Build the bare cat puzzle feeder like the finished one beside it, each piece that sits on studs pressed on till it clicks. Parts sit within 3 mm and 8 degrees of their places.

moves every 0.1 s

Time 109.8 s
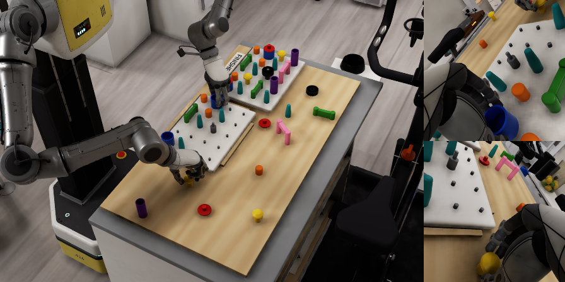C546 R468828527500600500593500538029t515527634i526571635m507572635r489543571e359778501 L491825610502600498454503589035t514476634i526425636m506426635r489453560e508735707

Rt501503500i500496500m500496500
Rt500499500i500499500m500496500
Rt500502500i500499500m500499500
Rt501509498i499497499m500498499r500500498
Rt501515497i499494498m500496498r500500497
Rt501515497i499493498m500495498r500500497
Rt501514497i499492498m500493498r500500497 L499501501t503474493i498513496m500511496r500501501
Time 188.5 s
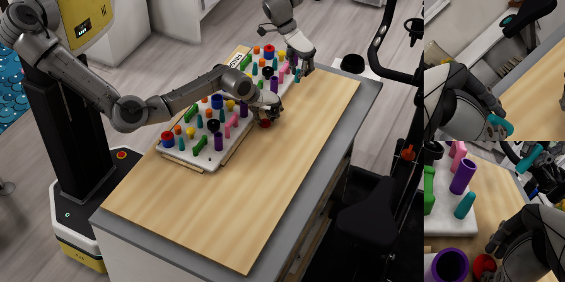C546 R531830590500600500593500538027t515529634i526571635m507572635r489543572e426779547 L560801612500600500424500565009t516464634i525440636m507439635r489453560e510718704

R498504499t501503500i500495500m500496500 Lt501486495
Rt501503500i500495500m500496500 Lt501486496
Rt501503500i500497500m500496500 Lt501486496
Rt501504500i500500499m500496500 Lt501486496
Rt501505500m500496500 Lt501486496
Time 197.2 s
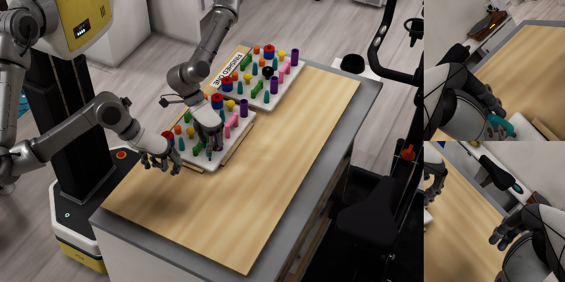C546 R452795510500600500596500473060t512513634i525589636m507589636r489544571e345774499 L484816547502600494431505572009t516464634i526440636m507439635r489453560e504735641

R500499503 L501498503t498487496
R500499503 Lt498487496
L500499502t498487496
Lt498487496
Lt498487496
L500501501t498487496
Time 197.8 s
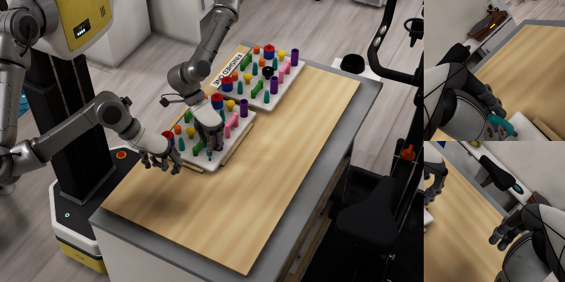C546 R452795510500600500596500473060t512513634i525589636m507589636r489544571e346774499 L485816547502600494431505572009t516464634i526440636m507439635r489453560e504735642

L500505501t498487496
L499509501t498487496
L499509501t498487496
L499508502t498487496
L500506502t498487496
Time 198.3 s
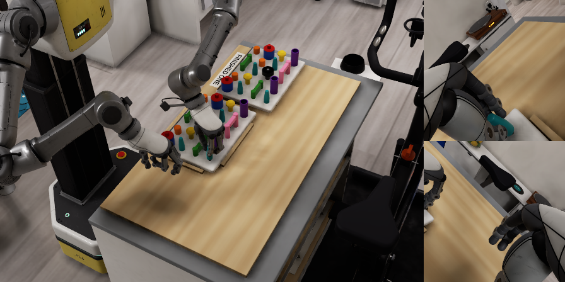C546 R452795510500600500596500473060t512513634i525589636m507589636r489544571e346774499 L485821547502600494431505572009t516464634i526440636m507439635r489453560e503738641

L500505502t498487496
L500505501t498487496
L500504501t498487496
Lt498487496
Lt498487496
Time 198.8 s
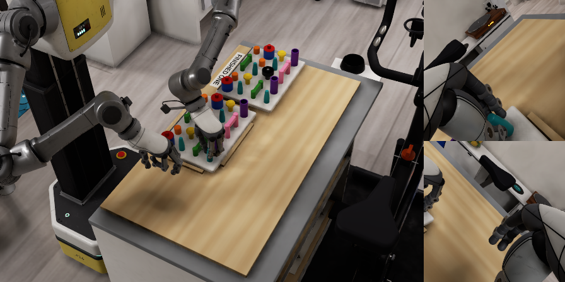C546 R452795510500600500596500473060t512513634i525589636m507589636r489544571e346774499 L485823547502600494431505572009t516464634i526440636m507439635r489453560e503739641

Lt498487496
Lt498487496
L499501502t498483494i497514494m500504498
L499502502t499479493i497516493m500505498
L500505502t499479493
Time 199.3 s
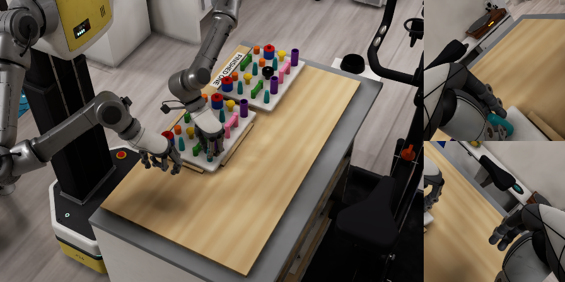C546 R452795510500600500596500473060t512513634i525589636m507589636r489544571e346774499 L485823547502600494431505572008t516464634i526441635m507439635r489453560e503739641

L500508503t499479493
L500511503t499479493
L500513503500500500500t499480493
L500515503t502478492i495511496m499509496
Lt502478492
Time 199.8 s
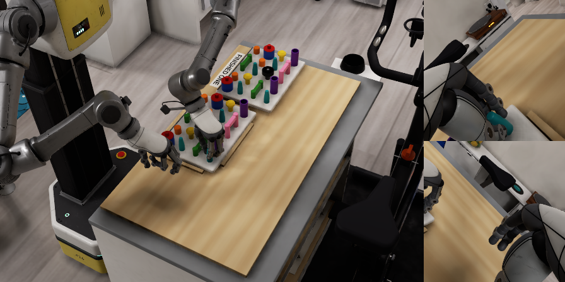C546 R451794511501600500596499473060t512513634i525589636m507589636r489544571e346774499 L484824547502600493431506572008t516463634i527440636m506439635r489453560e502740641

Lt502478492
Lt502478492m500509495
Lt502478492
L501511503t501487496i498508497m500506497
L501504502t500498500i500502500m500501500
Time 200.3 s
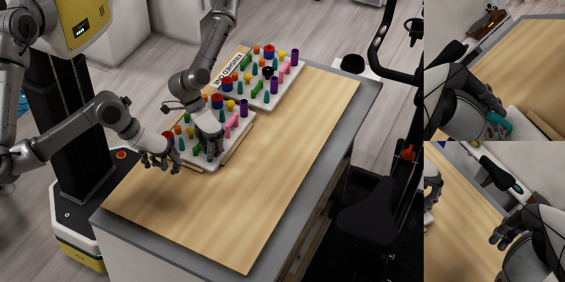C546 R452795510500600500596499473060t512513634i525589636m507589636r489544571e346774499 L484824547502600493431506572008t516463633i526439636m506438635r489453560e503740641

L500499501t500501500i499500500m500500501
L500498501t500501500i499500500m500499500
L500495502i499499500
L500486503t500500499i500499500m500498500
L501474506t500503499i500496499m500496500
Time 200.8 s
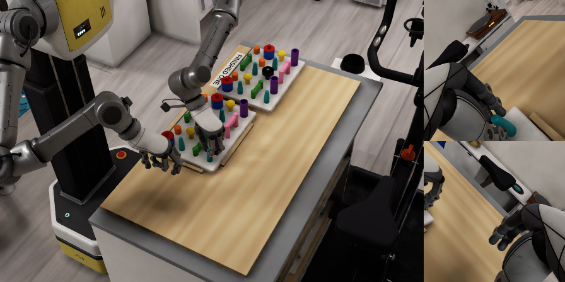C546 R452795510500600500596500473060t512513634i525589636m507589636r489544571e346774499 L485820548502600494431506572012t516465633i526437636m506437635r489453560e503738642

L504463512t499508500i500489498m500491500r500502504
L507460520t498511501i500486499m500488500r500503507
L512461529t498512501i500487500m500487501r500503507
R500499502 L516466538501500501500t498511500i500489500m500488500r500501506
L518473544t498511500i500490500m500489500r500500505e511479545
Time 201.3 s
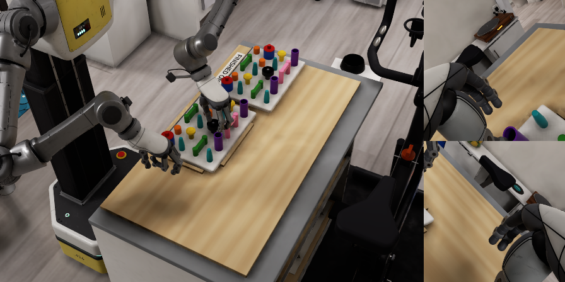C546 R452795510500600500596500473060t512513634i525589636m507589636r489544571e346774499 L491801561502600494431505572046t513481634i526419635m506419635r489457569e510724654

Re503500500 L519480547t498510500i500491500m500490500e509483548
Re503500500 L520485548502500500500t499506500e506485549
L521489549t500501500e503487549
L521493550e500488551
Re503500499 L521496551501500501500
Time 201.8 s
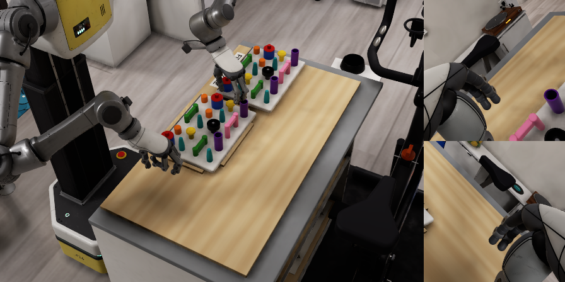C546 R452794510500600500596500473060t512513634i525589636m507589636r489544571e345774499 L503795586502600496431504572060t512487634i526412635m506411635r489457571e513716681

L521497551501500501500
L521499551502499501500
L521498550e488484545
L521500550e485487546
L521499549501500501500e483489543
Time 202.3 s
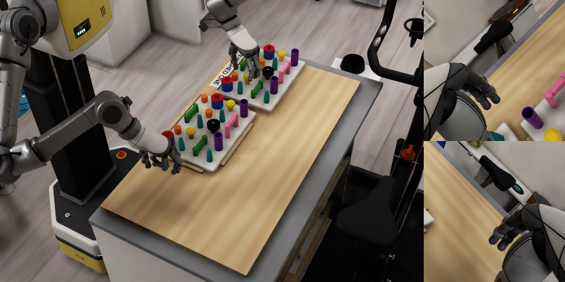C546 R452795511500600500596500473060t512513634i525589636m507589636r489544571e346774499 L516795612501600497430502572060t512487634i526412635m506411635r489457571e508709708

L521500550e481490541
L521499550501500500500
L520500549501500500500
L519500546
L517500541501499500500
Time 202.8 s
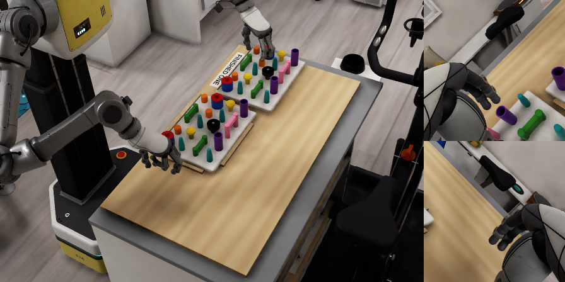C546 R452795511500600500596500473060t512513634i525589636m507589636r489544571e346774499 L527795637500600499430501572060t512487634i526412635m506411635r489457571e498704730

L513499532
L508499520
L504499509
L500500502
hold
hold
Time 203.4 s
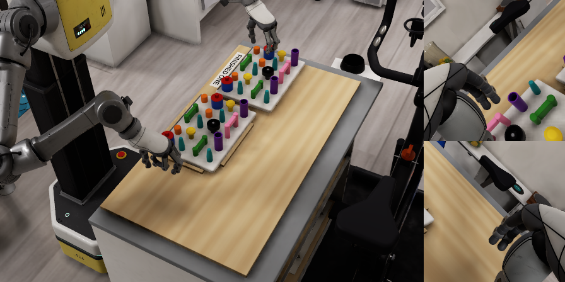C546 R452795511500600500596500473060t512513634i525589636m507589636r489544571e346774499 L531795644500600500430501571060t512487634i526412635m506411635r489457571e493702736

hold
hold
L498499500
L497500499
hold
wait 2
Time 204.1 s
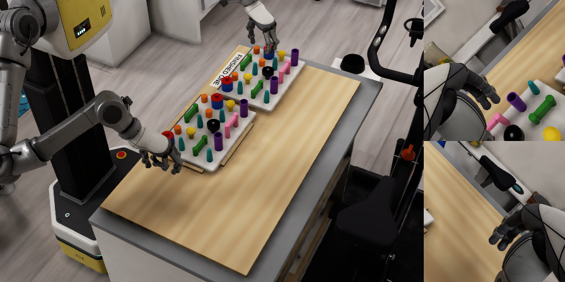C546 R452795511500600500596500473060t512513634i525589636m507589636r489544571e346774499 L531795644500600500430501571060t512487634i526412635m506411635r489457571e493702736

hold
hold
hold
hold
hold
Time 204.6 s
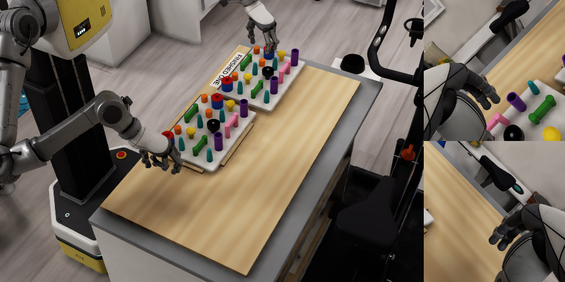C546 R452795511500600500596500473060t512513634i525589636m507589636r489544571e346774499 L531795644500600500430501571060t512487634i526412635m506411635r489457571e493702736

hold
hold
hold
hold
hold
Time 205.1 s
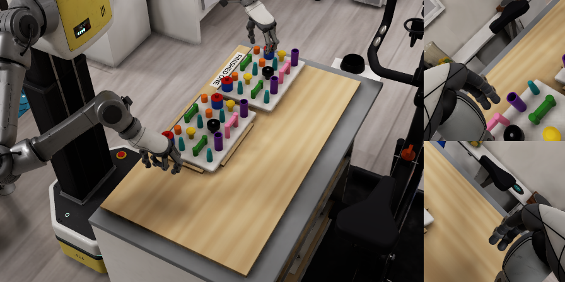C546 R452795511500600500596500473060t512513634i525589636m507589636r489544571e346774499 L531795644500600500430501571060t512487634i526412635m506411635r489457571e493702736

done
